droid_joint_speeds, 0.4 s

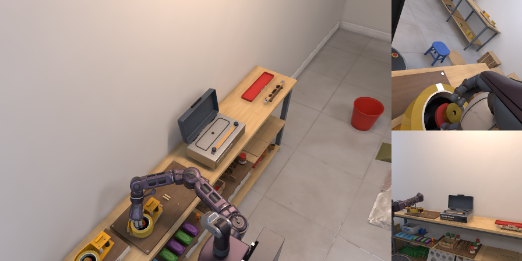R joints 99 21 -98 69 135 -79 -77, 506 1 865, 0 0 -100, -50 87 0, 34, tips 13 16 104, 20 62 105, 5 63 106, -8 34 55, -18 33 50. Torso joints 491. Base. Camera -246 536 2390, 41 -56 -72, -82 -56 -3

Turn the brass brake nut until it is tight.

[0.00, 0.00, 0.00, 0.00, 0.00, 0.00, 0.00, 0.71, 0.000, 0.014, 0.000, 0.000, -0.013, 0.000, 0.000, -0.015, 0.000, 0.000, 0.000, 0.000, 0.000, 0.000, 0.000, 0.000, 0.000, 0.000, 0.000]
